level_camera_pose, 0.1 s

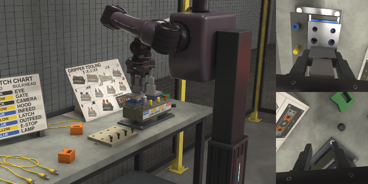R 46 496 2165, 0 100 0, 99 0 13, 38. L 6 484 1927, 0 100 0, -79 0 62, 48. Base. Camera 657, 0 25 97, 100 -1 0
R511624791500600500599500513038 L501621732500600500421500562048 B500500500

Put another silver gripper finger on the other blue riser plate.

L501621731500600500421500562038
